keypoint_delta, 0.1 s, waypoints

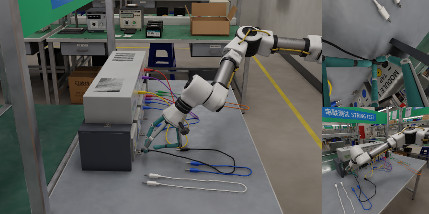R -50 643 1098, -58 81 2, -81 -59 3, 12, tips 0 -16 168, 10 3 197, -10 3 197. Base. Camera 1460, 0 40 92, 100 0 0

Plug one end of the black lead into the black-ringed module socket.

R488501500490492500509506499t500500500i489497496m512498496 B500500500
